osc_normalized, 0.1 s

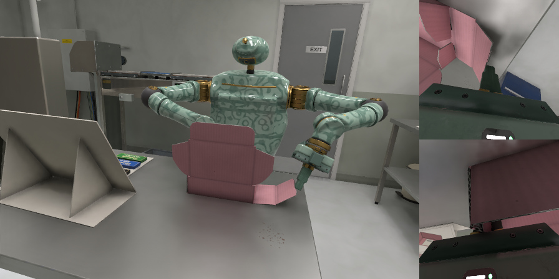R 583 -107 25, 63 2 -77, -3 100 0, 9. L 554 236 50, 34 -33 -88, -5 93 -37, 0. Base. Camera 1331 143 400, -93 -24 -28, -27 96 4

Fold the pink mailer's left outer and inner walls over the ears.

[0.000, 0.000, 0.000, 0.000, 0.000, 0.000, 0.87, 0.003, -0.027, 0.026, -0.138, 0.029, -0.036, 1.00, 0.000, 0.000, 0.000]
